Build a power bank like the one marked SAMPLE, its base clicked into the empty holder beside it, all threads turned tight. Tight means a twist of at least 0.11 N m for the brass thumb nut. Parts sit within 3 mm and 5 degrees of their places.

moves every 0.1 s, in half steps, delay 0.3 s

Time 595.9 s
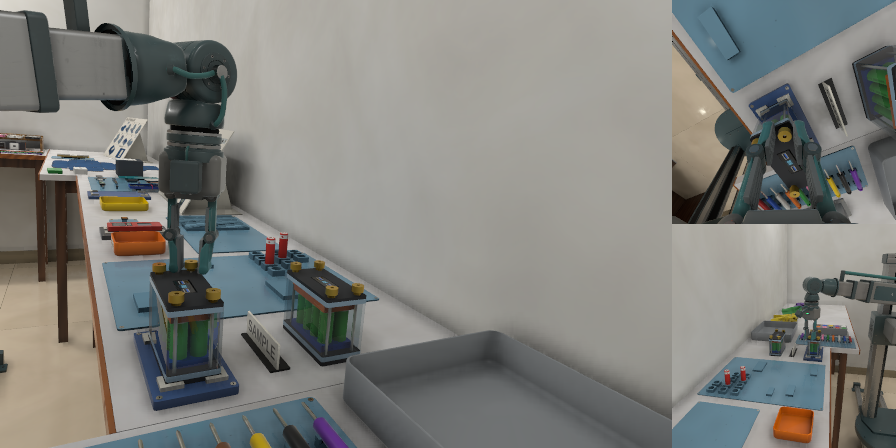C511 R460543392500600500599500517022e444490373

R500500500500366500500
R500500500500366500500
R500500500500366500500
R500500500500368500500
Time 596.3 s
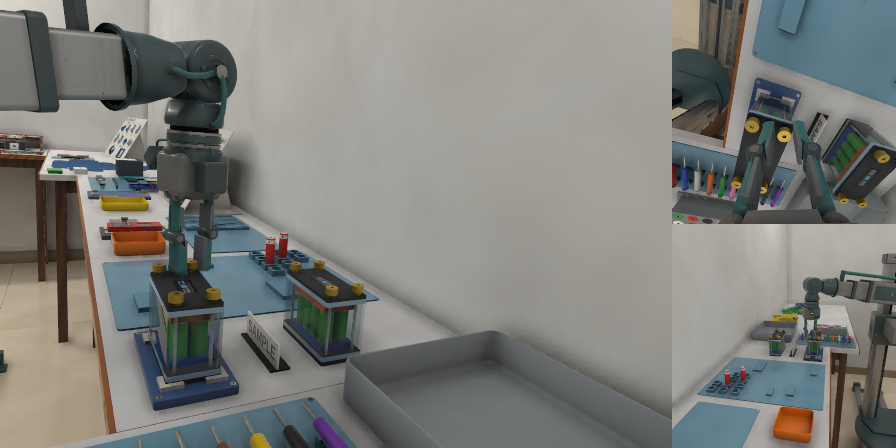C511 R460543392500600500555500583022e445489372

R500500500500368500500
R500500500500366500500
R500500500500366500500
R500500500500366500500
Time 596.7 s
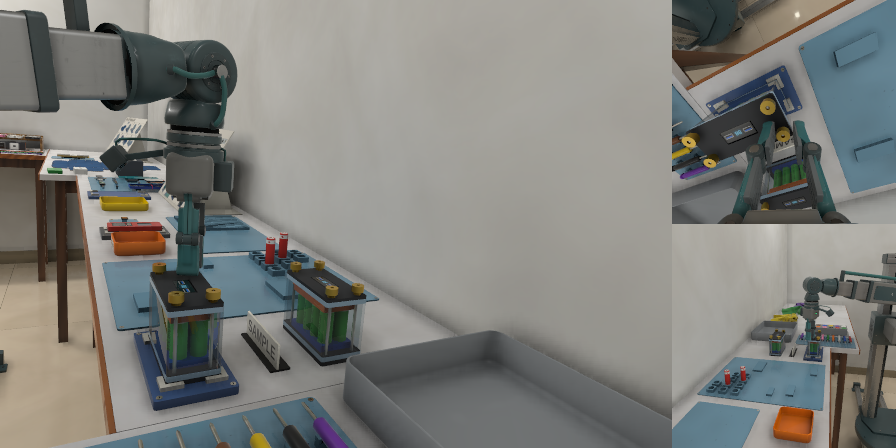C511 R460544392500600500478500597022e445489372

R500500500500366500500
R500500500500366500500
R500500500500366500500
R500500500500368500500
